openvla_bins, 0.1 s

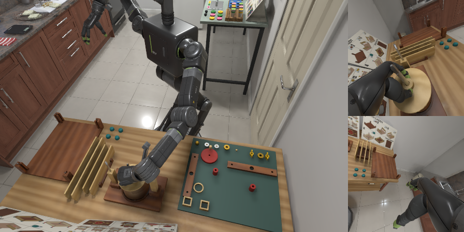R -447 -447 1239, 4 67 74, -74 52 -42, 96, tips 15 -12 123, 21 106 124, 4 106 125, -13 107 122, -28 104 102. L -191 267 963, 4 45 89, 100 2 -6, 25, tips 15 -26 124, 24 -66 125, 7 -66 125, -10 -43 56, -22 -42 51. Base. Camera 1042, -4 -67 -74

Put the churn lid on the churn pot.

128 128 128 128 128 128 255 128 128 128 128 128 128 128 128 128 128 128 128 128 128 128 128 129 128 128 128 128 28 128 128 128 128 128 128 128 128 128 128 128 128 128 128 128 128 128 128
